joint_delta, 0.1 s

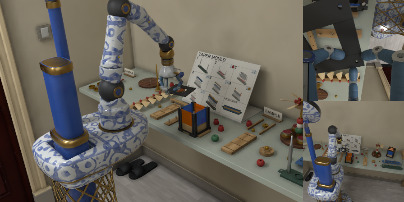R joints 0 9 2 128 1 42 -150, 400 19 178, 2 2 -100, -88 47 -1, 34, tips 0 -26 133, 21 12 132, -22 12 132. Torso joints 533. Base. Camera -661 -1226 891, 55 72 -42, 77 -63 -8

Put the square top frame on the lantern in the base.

R551491457502500509504486t500510494i489494494m511492494 B500500500
